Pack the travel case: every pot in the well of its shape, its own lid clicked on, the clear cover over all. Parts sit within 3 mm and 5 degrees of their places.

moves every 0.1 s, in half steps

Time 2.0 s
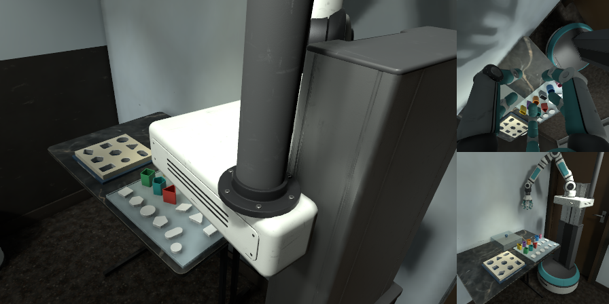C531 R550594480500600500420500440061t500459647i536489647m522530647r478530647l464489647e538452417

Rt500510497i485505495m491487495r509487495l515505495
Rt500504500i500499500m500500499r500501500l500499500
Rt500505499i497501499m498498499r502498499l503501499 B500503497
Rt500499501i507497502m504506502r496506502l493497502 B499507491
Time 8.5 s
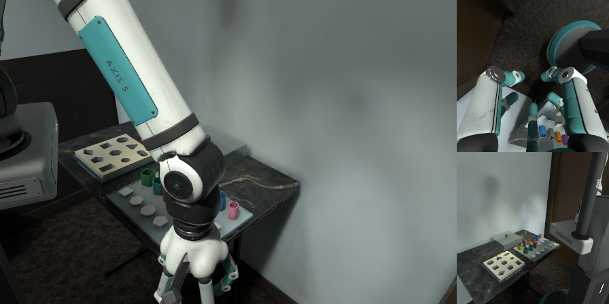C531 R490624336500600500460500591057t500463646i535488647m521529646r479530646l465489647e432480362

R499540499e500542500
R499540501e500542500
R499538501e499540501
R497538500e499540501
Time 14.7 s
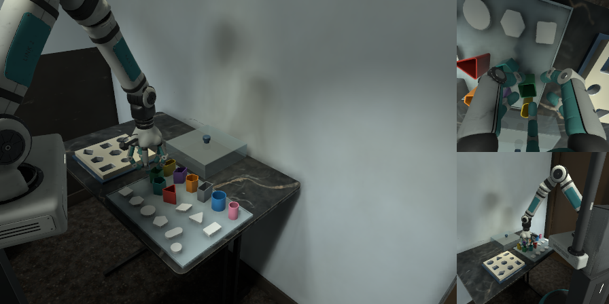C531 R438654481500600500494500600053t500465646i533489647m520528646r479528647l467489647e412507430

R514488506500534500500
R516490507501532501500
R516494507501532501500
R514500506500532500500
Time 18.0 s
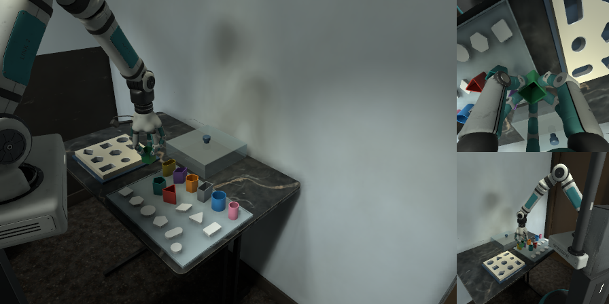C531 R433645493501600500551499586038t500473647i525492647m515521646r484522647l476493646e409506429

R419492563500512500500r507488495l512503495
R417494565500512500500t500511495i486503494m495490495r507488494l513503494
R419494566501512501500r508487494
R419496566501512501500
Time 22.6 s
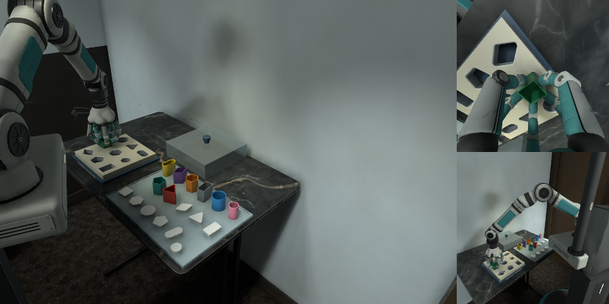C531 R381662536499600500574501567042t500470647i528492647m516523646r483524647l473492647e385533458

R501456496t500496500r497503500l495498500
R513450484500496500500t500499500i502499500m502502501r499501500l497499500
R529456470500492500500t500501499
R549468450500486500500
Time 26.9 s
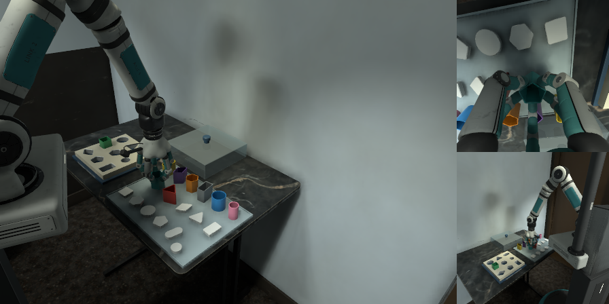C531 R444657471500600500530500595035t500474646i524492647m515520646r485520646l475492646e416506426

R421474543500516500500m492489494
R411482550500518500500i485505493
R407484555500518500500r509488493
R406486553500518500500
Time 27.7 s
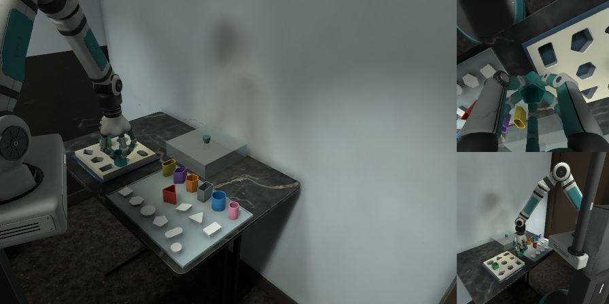C531 R406650493501600500554500584035t500474646i524492647m515520646r485520647l475492646e396506433

R407490552501518501500
R411492550501518501500
R423498545501516501500
R435508537500514503500
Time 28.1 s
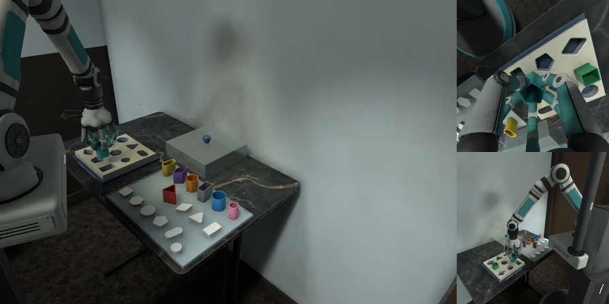C531 R387649504501600500565499576035t500474646i524492647m515520646r485520647l475492646e388509438

R454518527501510501500
R472526514500506500500
R487524504500504500500
R497518500501502501500
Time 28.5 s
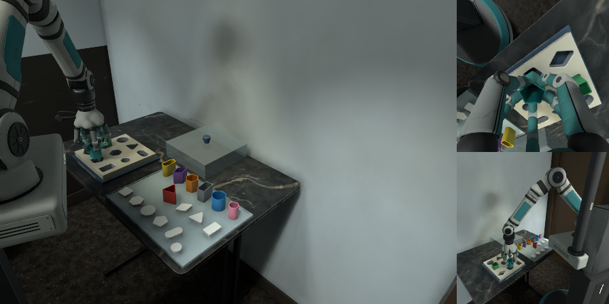C531 R380654509501600499569500572035t500474646i524492647m515520646r485520647l475492646e384513443

hold
R501502499
hold
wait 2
R500500497
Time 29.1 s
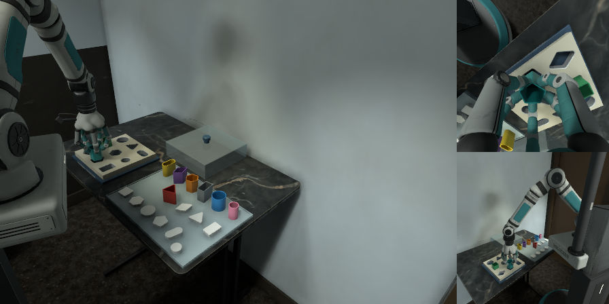C531 R380655509500600500569500572035t500474646i524492647m515520646r485520647l475492646e384514443

R500504500501504501500
R500506500
R501508499
R500510497
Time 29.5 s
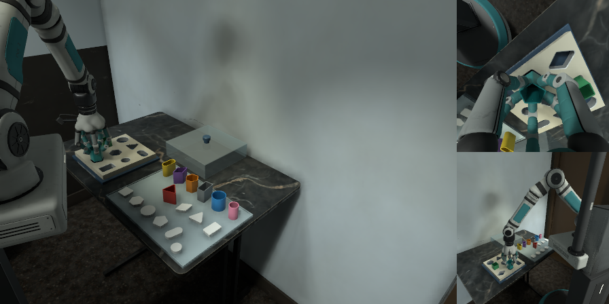C531 R380657509500600501571500571035t500474646i524492647m515520646r485520647l475492646e384515444

R500510497
R499508499
R501508499
R501508499
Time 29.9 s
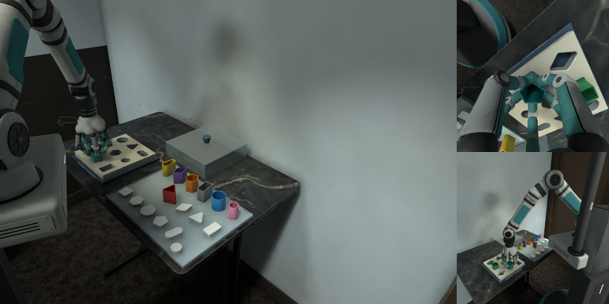C531 R380659509500600501570500571035t500474646i524492647m515520646r485520647l475492646e384516446

R500510497
R499510499
R499510499
R501506499
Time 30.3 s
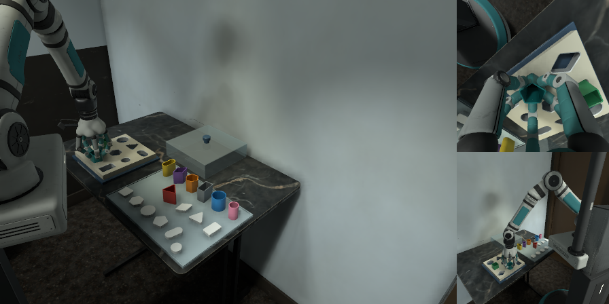C531 R380662509500600500570500571035t500474646i524492647m515520646r485520647l475492646e384517447

hold
hold
hold
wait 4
R501500499t500505498i492502497m496494497r504494497l507503497
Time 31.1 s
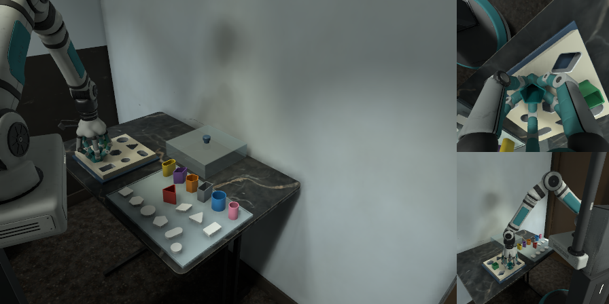C531 R380662509499600501571500571035t500474646i524492647m515520646r485520647l475492646e384518447

R501502499t500501500i499500500m500499500r500499500l501500500
Rt500499500i501500500m500501500r500501500l499500500
Rm500501500r500501500
Rt500499500i501500500m500501500r500501500l499500500
R499498499t500499500m501501500r499501500
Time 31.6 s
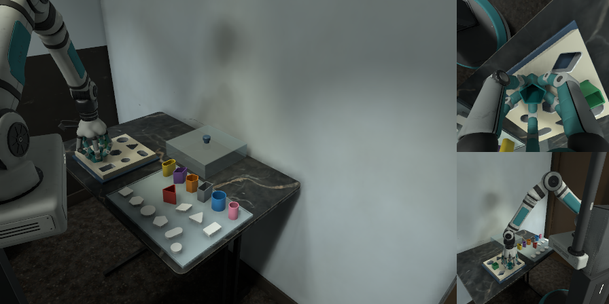C531 R381663509500600501571500571039t500472647i526492647m516522647r484522647l473491647e384518447

R500478497t500496500i504499500m503503500r497503500l496499500
R503456497m502502500r498502500
R517450489499498499500t500498500m502502500r498503500l498499500
R535456476499496499500
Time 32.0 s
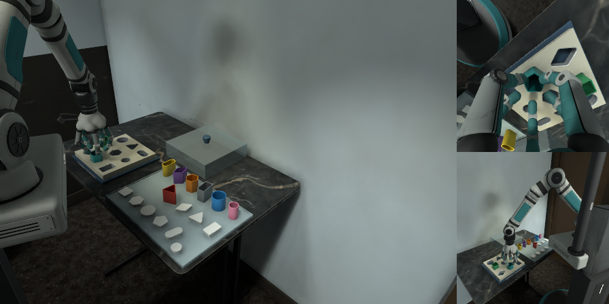C531 R383655507500600500570500572046t500468647i530491647m518524647r481525647l470490647e385514443

R559468460500494500500t500497500i504498500m503504500r498504500l496499500
R577478447500494500500t500495500i505498500m504505500r497505500l494498500
R586488441500494500500
R588494441499492499500l497499500
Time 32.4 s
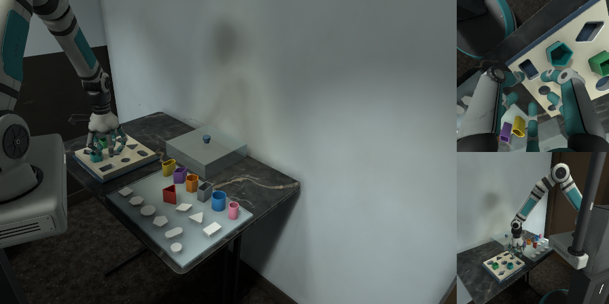C531 R399651497500600501566500575056t500464647i534489647m521529647r479529647l465489647e392507436

R590496440499492499500t500499500
R590494440500492500500i501500499
R588494438500492500500
R590494440499492499500
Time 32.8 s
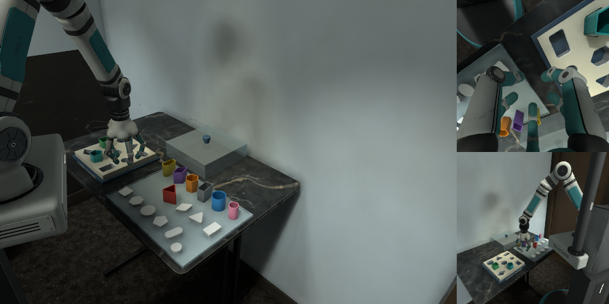C531 R419650484499600500561500579058t500463647i535489646m522530647r478530647l465488647e401503429

R590496440499494499500
R590496440500494497500
R588496438500492497500
R587496440499492499500
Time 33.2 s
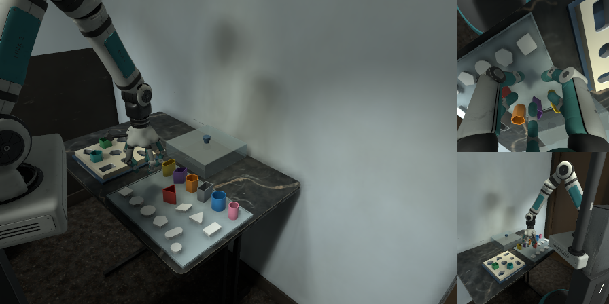C531 R438649471500600500557500582058t500463647i535489646m522530647r478530647l465488647e410502423

R586496441499494499500
R584498445499494499500
R574504450499494499500
R562512457499494499500
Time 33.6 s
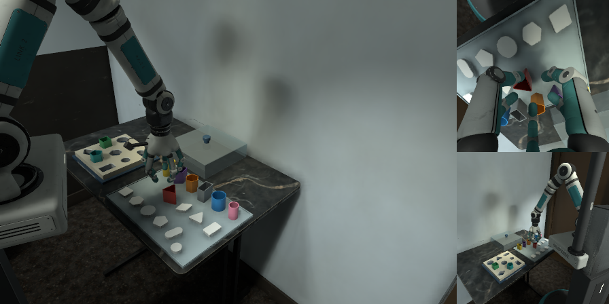C531 R455650461499600500553500585058t500463647i535489646m522530647r478530647l465488647e418502418

R541522470
R524528481501498499500
R511524491501498499500
R504518496
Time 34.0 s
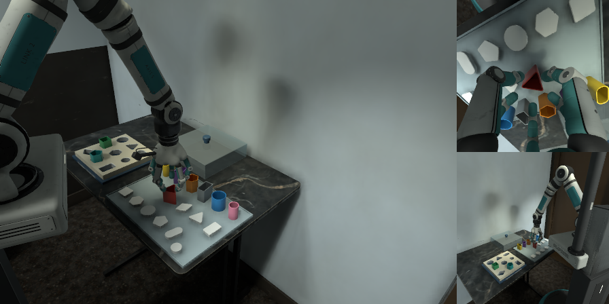C531 R460655457500600500552500586058t500463647i535489646m522530647r478530647l465488647e423505419

hold
R499502499
hold
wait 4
R497498497
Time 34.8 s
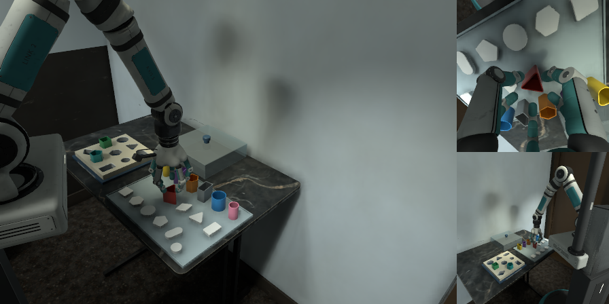C531 R460656457500600500552500586058t500463647i535489646m522530647r478530647l465488647e424506420

hold
hold
hold
R499508496
R499516496
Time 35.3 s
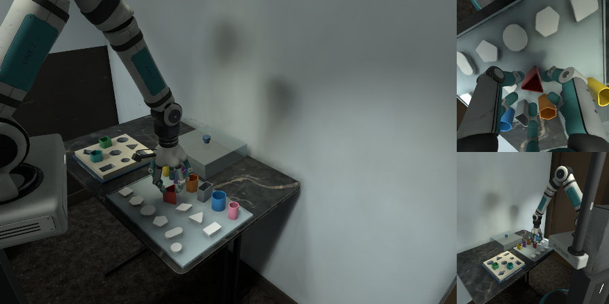C531 R460657457500600500552500586058t500463647i535489646m522530647r478530647l465488647e424506420

R499524496
R500524497t500502500i499500500m498498500r502498499l502501500
R500520497t500505500i496501500m496496500r504495499l505502500
R500512497
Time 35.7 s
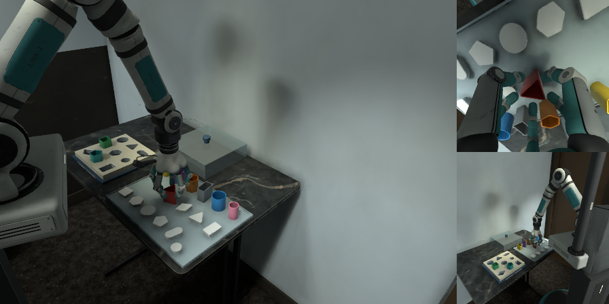C531 R460662457500600500552500586053t500465647i534489646m520528647r480528646l466489647e427509422

R499506499t500505500i496501500m497496500r503496500l505502500
Rt500505500i496501500m497495500r502497500l505502500
Rt500505500i496501500m497495500r502497500l505502500
Rt500505500i496502500m499499499r503496500l501500499
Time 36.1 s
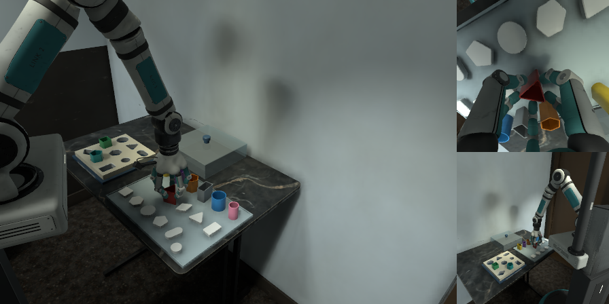C531 R460663457500600500552500586042t500472647i530490647m517524647r483524646l471491647e428510423

Rt500505500i501500500m500500499l500500499
Rt500505500i501500500r503496500
Rt500505500r503496500
Rt500505500r503496500
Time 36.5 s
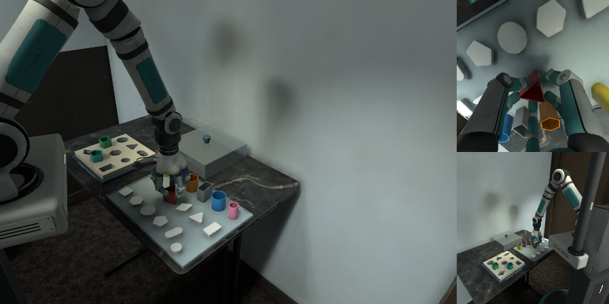C531 R460663457500600500552500586035t500478647i531491647m518524647r486519646l470491647e428510423

Rt500499500r503496500
Rr503496500
Rt500504498i495501498m497496498r502497498l504501498
R500494497t500509496i490503496m494492496r505493495l510503496
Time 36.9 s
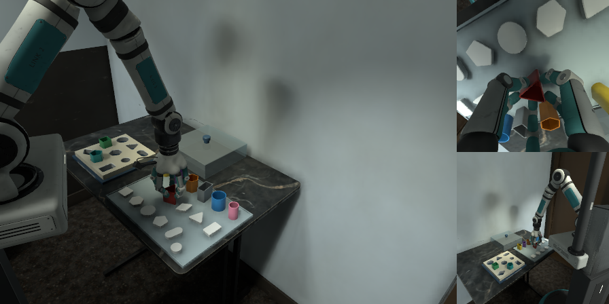C531 R460663457500600500552500586032t500477647i531491647m518524646r488516647l470491646e428510423

R499476499499502499500t500513495i485504494m491489494r508490492l514504494
R494454503499504499500t500511495r508489493
R482444521500506500500
R469446540501508501500
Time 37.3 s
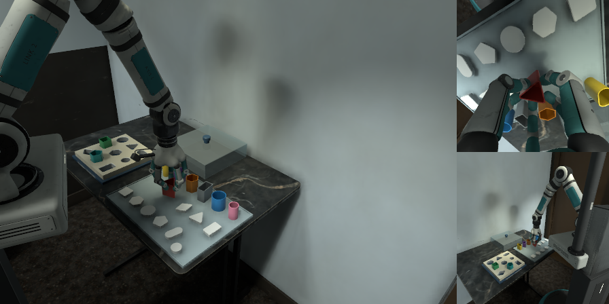C531 R458655459500600500554500584029t500480646i529492646m517522646r488516646l472492646e423505420

R458460563500510500500i487502495r508490494
R447472577500512500500
R440482587500514500500
R439488588501512501500
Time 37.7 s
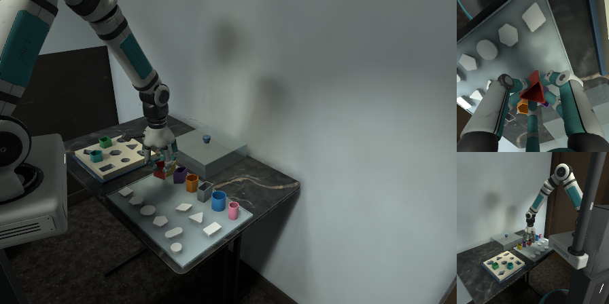C531 R448649475501600499561500579029t500480646i529492646m517522646r488516646l472492646e415504424

R440490587501512501500
R440490587501512501500
R439490585501512501500
R439490585501512501500
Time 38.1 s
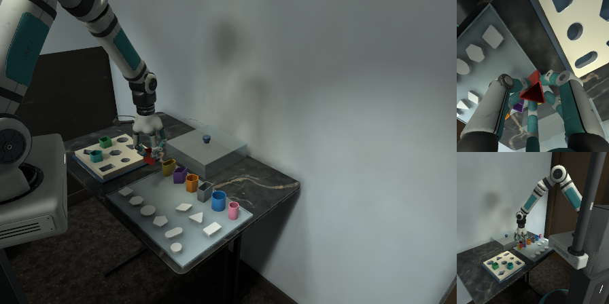C531 R435647494500600499568500573029t500480646i529492646m517522646r488516646l472492646e409508432

R440490587501514501500
R440490587503514500500i487501495m491491495r509491494
R440490587503512500500
R439490585501512501500
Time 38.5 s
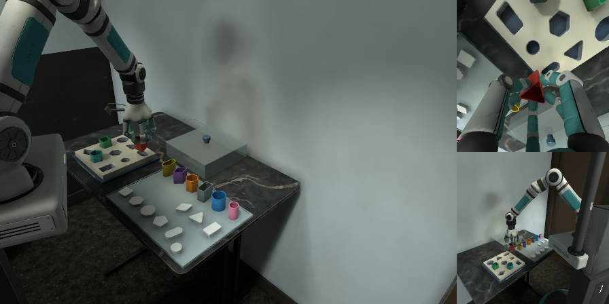C531 R422646513500600500575500566029t500480646i529492646m517522646r488516646l472492646e403513441

R441494583500512500500
R444500580500512500500
R453514568501510501500
R462528553501508501500
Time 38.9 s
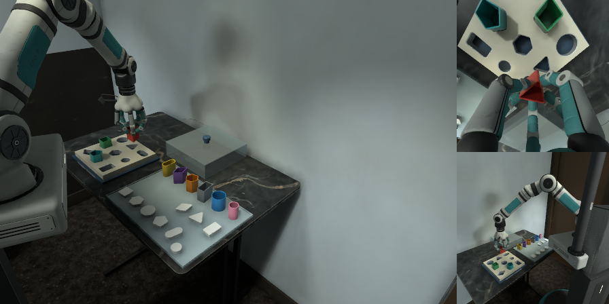C531 R410646531500600499580500559029t500480646i529492646m517522646r488516646l472492646e398522450

R476536530503506500500
R489536514503506500500
R497528503
R499518499
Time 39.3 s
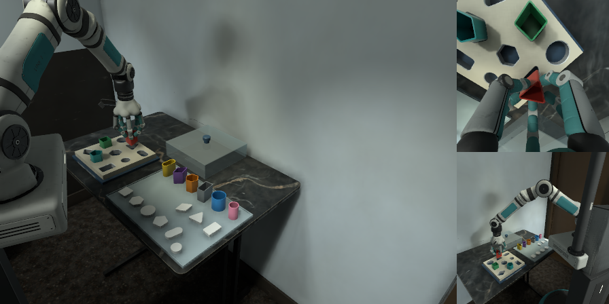C531 R407654536500600500583500556029t500480646i529492646m517522646r488516646l472492646e397529455

R499508496
hold
hold
hold
R499498499500498500500
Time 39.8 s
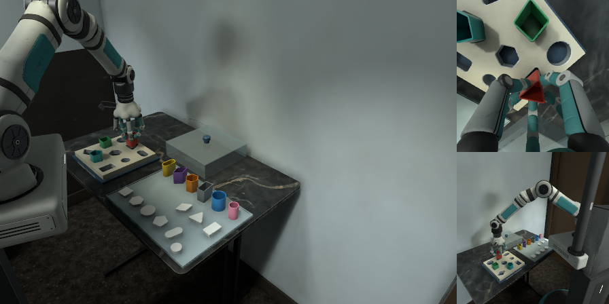C531 R407655535500600500583500556029t500480646i529492646m517522646r488516646l472492646e397529455

R501500499500496500500
R501502499500494500500
R500504497500492500500
R500504497500492500500t500511494i487500495m490492495r509492494l512503495
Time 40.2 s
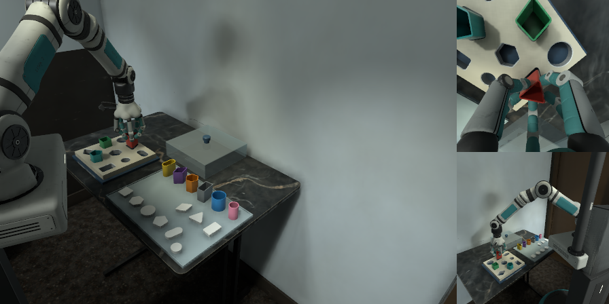C531 R407656535500600500580500560029t500480646i529492646m517522646r488516646l472492646e397530456

R500506497
R500508497
R499510499
R499508499
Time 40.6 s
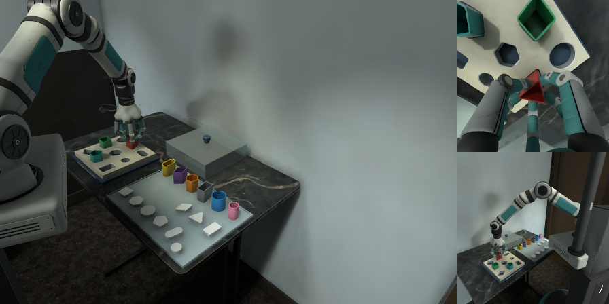C531 R407659535500600500579500561029t500480646i529492646m516523646r488516646l472492646e397531457

R499508499t500508496i491498497m492495497r507495496l508502497
R500508497
R500508497
R500508497m492494496
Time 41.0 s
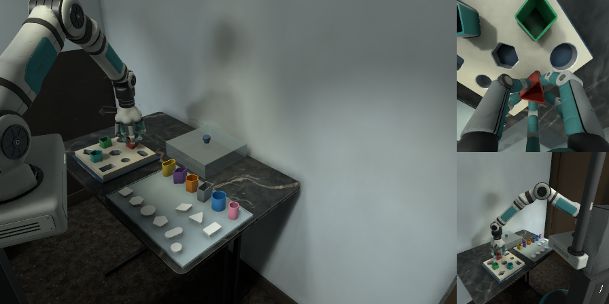C531 R407661535500600500579500561030t500480646i529492646m517523646r488517646l472493646e398532457

R500508497
R500506497
hold
R499498499
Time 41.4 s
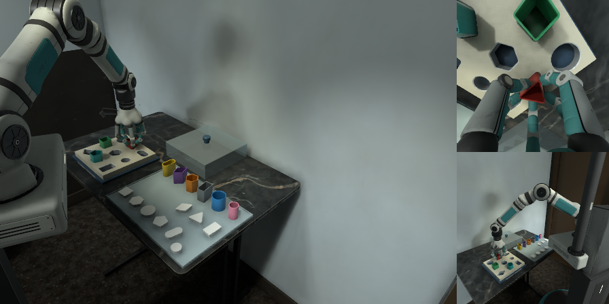C531 R407662535500600500579500561030t500480646i529492646m517523646r488517646l472492646e398533458

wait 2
R500500497t500504498i495499498m496497498r504497498l504501498
Rt500501500i499500500m500499500r500499500l501500500
Rt500499500i501500500m500501500r500501500l499500500
Rm500501500r500501500
Rt500499500i501499500m500501500r500501500l499500500
R499496499i501499500m500501500r499501500
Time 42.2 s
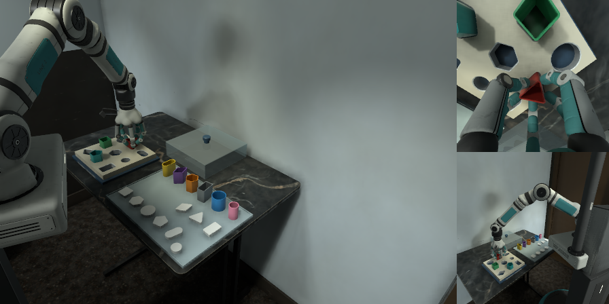C531 R407663535500600500579500561034t500478647i531492646m518524646r487518646l470492646e398533458

R499478499t500495500i505498500m503505500r497505500l495498500
R501458496t500487499i508496500m505508500r493510500l492496500
R513450484500498500500t500487499i508496500m505507500r493510500l492496500
R529454470500496500500t500497500i500499500m500500501r497503500l499499500
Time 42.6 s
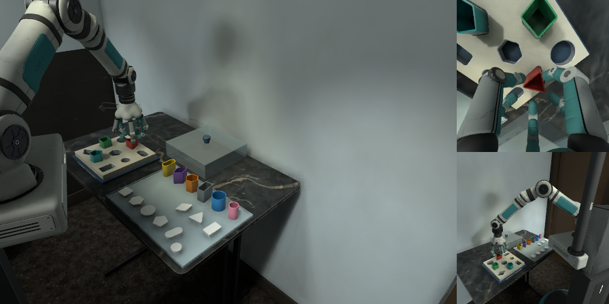C531 R409655534500600500579500562054t500466646i538488646m523531646r481527646l463489646e398529455

R549464453500496500500t500499500i501499500m500501500r498502500l499499500
R566476439500494500500t500496500i503499500m502503500r497504500l496498500
R576486431500492500500m502503500l496498501
R578490428499492499500i501499500m501501500l498499500
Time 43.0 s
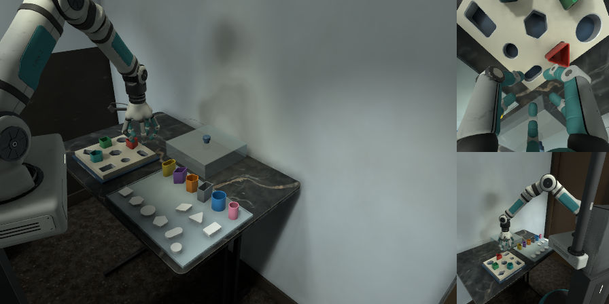C531 R424650521500600500575500566060t500462646i540487646m523533647r478530646l460487646e404520448

R577492427499494499500i499500500l501500500
R577492427500494500500i498500500m499498500l502501500
R576494428500492500500i497501500l503501500
R571496433499492499500
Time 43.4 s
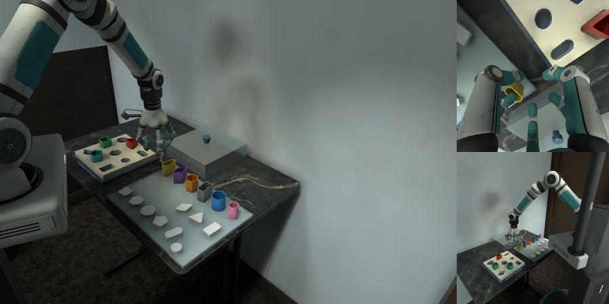C531 R440649506500600500572500570060t500462646i538488646m523531647r478531646l463488646e411515440

R563504441499494499500i498501500
R553512451500496500500
R536520466500496500500
R521526479
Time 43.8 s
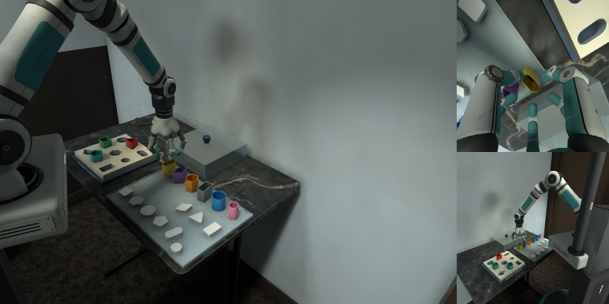C531 R450653497499600500569500572060t500462646i536488646m522531647r478531646l463488646e417514436

R508524489
R501516496
R500506497
R499502496
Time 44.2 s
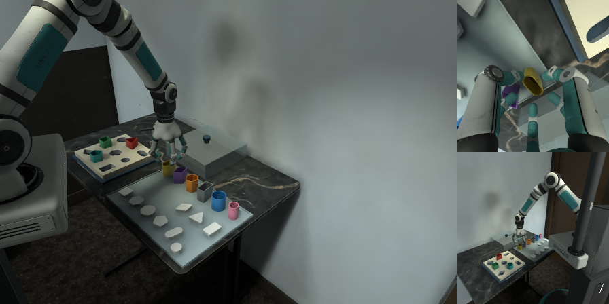C531 R451656497500600500569500572060t500462646i536488646m522531647r478531646l463488646e419516438

hold
R499498499
hold
hold
R500506497
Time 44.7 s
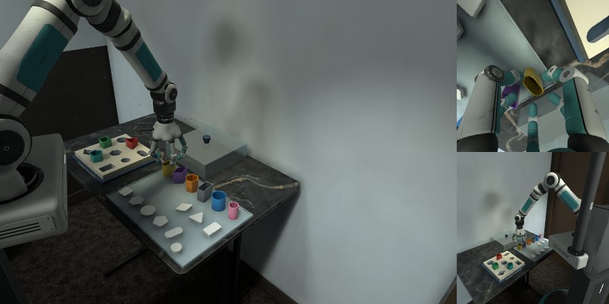C531 R451656497500600500569500572060t500462646i536488646m522531647r478531646l463488646e419516438

R500516497501500499500
R499524499
R499526499i499500500m499499500r501499500l501500500
R499520499t500503500i496501500m497496500r503496500l504501500
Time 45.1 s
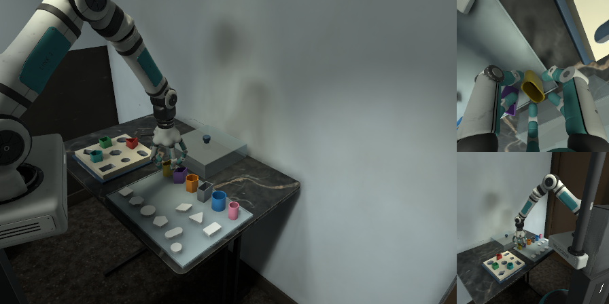C531 R451662497500600500569500572059t500462646i536488646m522530647r478530646l464488646e420519440

R500512497
Rt500503500i496501500m497496500r503496500l504501500
Rt500503500i496501500m497496500r503496500l504501500
Rt500503500i496501500m497496500r503496500l504501500
